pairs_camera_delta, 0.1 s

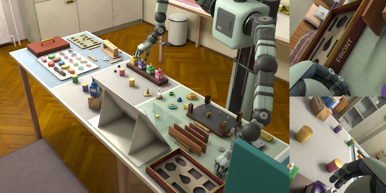R -13 -224 1868, -10 84 54, -93 11 -34, 24, tips 12 21 105, 20 57 106, 5 58 106, -8 34 55. L 303 299 1226, 1 84 55, 90 -25 36, 8, tips 13 -29 104, 20 -50 105, 5 -50 105, -8 -34 54. Base. Camera 942, 0 -83 -56

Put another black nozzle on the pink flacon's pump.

R: grip=+1 thumb thumb_x=+0 thumb_y=+0 thumb_z=+0 middle middle_x=+0 middle_y=+0 middle_z=+0 ring ring_x=+0 ring_y=+0 ring_z=+0 | L: position x=+0 y=-1 z=+0 grip=-8 thumb thumb_x=+1 thumb_y=-7 thumb_z=-2 index index_x=+0 index_y=+3 index_z=-1 middle middle_x=+0 middle_y=+2 middle_z=-1 ring ring_x=+0 ring_y=+0 ring_z=-2 | base forward=+0 left=+0 turn_left=+0.0
